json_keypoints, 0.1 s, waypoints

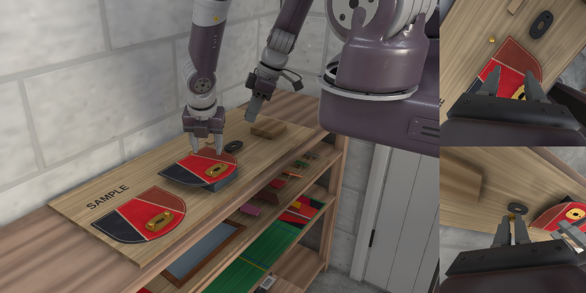R 436 -161 111, 28 17 -94, -52 85 0, 13. L 463 10 79, 14 -30 -94, -91 -41 0, 50. Base. Camera -61 722 539, 50 -73 -46, -83 -56 -1
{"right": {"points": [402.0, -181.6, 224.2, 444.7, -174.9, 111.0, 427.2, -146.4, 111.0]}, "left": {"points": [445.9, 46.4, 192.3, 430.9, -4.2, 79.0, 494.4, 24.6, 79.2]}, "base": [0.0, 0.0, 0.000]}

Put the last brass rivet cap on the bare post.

{"right": {"points": [396.9, -182.7, 228.9, 435.7, -169.1, 115.7, 424.6, -152.4, 115.6]}, "left": {"points": [463.1, 26.9, 193.8, 460.5, -25.4, 80.3, 515.8, 17.2, 80.9]}, "base": [0.1, 0.0, 0.000]}
